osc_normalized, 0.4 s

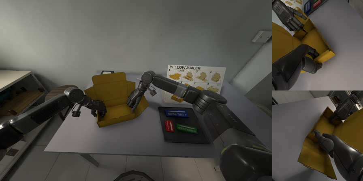R 519 -156 61, 1 -24 -97, -3 97 -24, 0, tips 65 95 79, 24 80 105, 5 84 111, -13 78 106, -32 69 91. L 513 112 30, 2 15 -99, -4 99 15, 6, tips 17 -33 123, 22 -55 123, 5 -54 123, -10 -42 51, -22 -42 50. Base. Head -15 36. Camera 131 -23 562, 72 -20 -67, -25 -97 3

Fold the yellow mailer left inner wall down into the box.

[0.003, -0.017, 0.032, -0.016, 0.005, 0.002, 1.00, 0.000, 0.000, 0.000, 0.000, 0.000, 0.000, 0.000, 0.000, 0.000, -0.004, 0.007, -0.003, 0.000, 0.000, 0.000, -0.001, -0.010, 0.018, -0.026, -0.001, -0.010, 1.00, 0.006, -0.076, -0.039, -0.006, 0.034, -0.011, 0.001, 0.030, -0.018, -0.005, 0.003, 0.006, 0.001, 0.004, 0.007, 0.000, 0.000, 0.000, 0.000, 0.000]
